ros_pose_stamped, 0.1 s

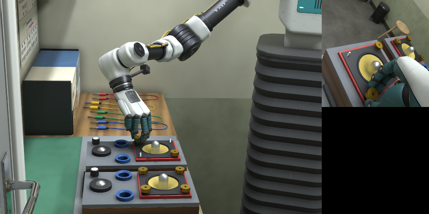R 474 -454 133, -1 0 -100, 60 80 -1, 18, tips 15 29 124, 24 62 125, 6 62 125, -10 40 66, -21 39 59. Base. Camera 1743 -95 697, -92 -21 -34, -24 97 4
pose: {position: {x: 0.4745, y: -0.4539, z: 0.1333}, orientation: {x: -0.317, y: -0.949, z: 0.003, w: 0.002}}
gripper: {position: 0.0182}
thumb: {thumb_x: 0.0153, thumb_y: 0.0287, thumb_z: 0.1243}
index: {index_x: 0.0237, index_y: 0.0621, index_z: 0.1252}
middle: {middle_x: 0.0062, middle_y: 0.0617, middle_z: 0.1252}
ring: {ring_x: -0.0097, ring_y: 0.0404, ring_z: 0.0656}
little: {little_x: -0.0212, little_y: 0.0386, little_z: 0.0594}
base: {forward: 0.0000, left: 0.0000, turn_left: 0.000}

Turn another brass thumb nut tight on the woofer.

pose: {position: {x: 0.4735, y: -0.4544, z: 0.1332}, orientation: {x: -0.480, y: -0.877, z: 0.002, w: -0.001}}
gripper: {position: 0.0014}
thumb: {thumb_x: 0.0162, thumb_y: 0.0397, thumb_z: 0.1213}
index: {index_x: 0.0227, index_y: 0.0581, index_z: 0.1242}
middle: {middle_x: 0.0062, middle_y: 0.0577, middle_z: 0.1232}
ring: {ring_x: -0.0097, ring_y: 0.0404, ring_z: 0.0626}
little: {little_x: -0.0202, little_y: 0.0386, little_z: 0.0564}
